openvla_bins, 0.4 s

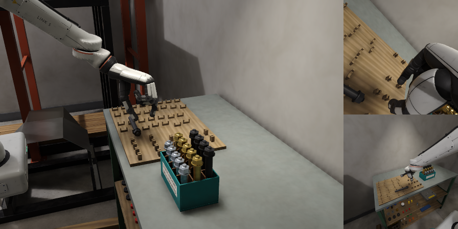R -98 -2 1103, 19 96 20, 96 -22 16, 21, tips 21 36 177, 22 96 178, 8 61 105, -14 57 94, -30 55 84. Base. Camera 553, -3 -92 -40

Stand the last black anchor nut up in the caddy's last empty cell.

107 146 165 130 116 120 39 128 128 128 128 128 128 128 128 128 128 128 128 128 128 128 128 128 128
